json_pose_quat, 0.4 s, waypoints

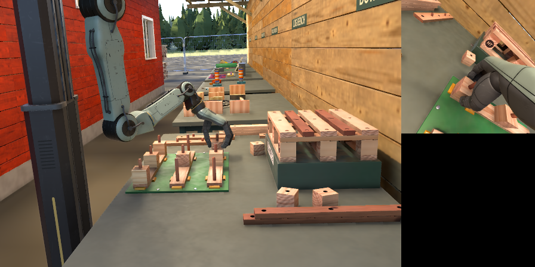R 467 233 61, 1 -1 -100, 98 -17 1, 44, tips 19 25 148, 27 88 150, 5 88 150, -16 81 145. Base. Camera 261 -1288 459, 9 97 -22, 99 -10 -5
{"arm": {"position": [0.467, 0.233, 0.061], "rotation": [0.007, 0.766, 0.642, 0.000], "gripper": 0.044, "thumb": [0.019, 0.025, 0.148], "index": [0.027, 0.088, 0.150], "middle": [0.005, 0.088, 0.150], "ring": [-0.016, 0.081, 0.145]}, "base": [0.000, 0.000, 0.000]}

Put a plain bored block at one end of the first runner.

{"arm": {"position": [0.466, 0.233, 0.062], "rotation": [0.006, 0.766, 0.643, -0.004], "gripper": 0.046, "thumb": [0.019, 0.024, 0.148], "index": [0.027, 0.089, 0.150], "middle": [0.005, 0.090, 0.150], "ring": [-0.016, 0.082, 0.145]}}
